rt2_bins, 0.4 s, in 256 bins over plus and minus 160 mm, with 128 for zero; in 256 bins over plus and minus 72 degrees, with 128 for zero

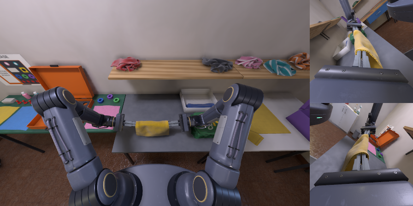R 413 -94 161, 0 98 -22, 73 15 67, 4. L 412 139 160, 1 -98 -22, -73 14 -66, 4. Base. Head 0 48. Camera 53 1 774, 67 0 -74, 0 -100 0

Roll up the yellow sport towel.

0 83 128 62 103 152 115 255 82 125 62 153 152 141 255 128 128 128 128 128
